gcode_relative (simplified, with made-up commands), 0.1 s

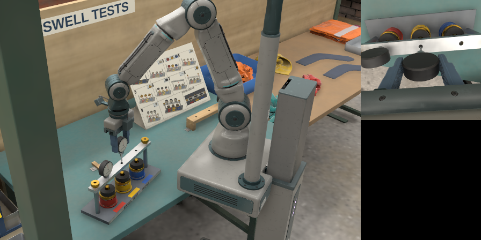R 371 257 1053, 0 0 -100, -2 -100 0, 55. Base. Camera -413 1325 1967, 39 -76 -53, -88 -47 2

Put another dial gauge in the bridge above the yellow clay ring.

G91 G1 X0.4 Y0.2 Z-6.8 A0.0 B0.0 C0.0 S44.9
